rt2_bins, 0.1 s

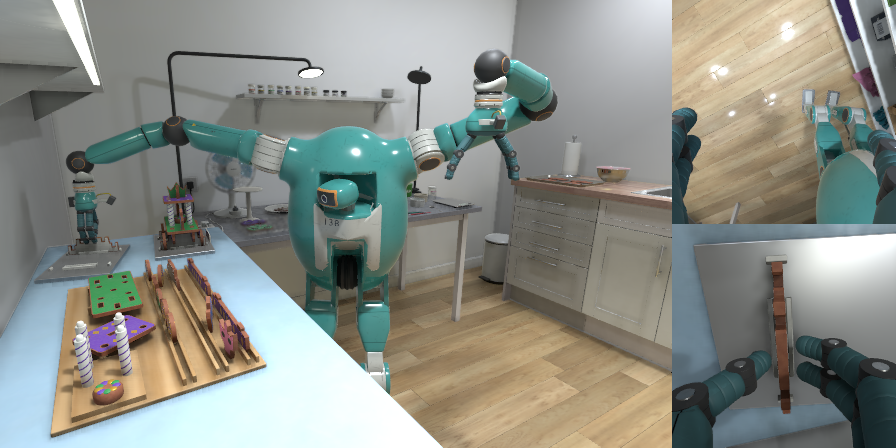R 77 -808 63, 2 1 -100, 95 31 2, 19, tips 0 -18 146, 12 17 147, -12 17 147. L 316 314 299, 0 0 -100, 0 -100 0, 126, tips 0 75 145, 12 -74 147, -12 -74 147. Base. Camera 1250 3 414, -97 -3 -25, -3 100 0

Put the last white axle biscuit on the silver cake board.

0 128 128 131 128 128 128 216 128 128 128 128 128 128 128 128 128 128 128 128 128 128 128 0 128 128 128 128 128 128 128 128 128 128 128 128
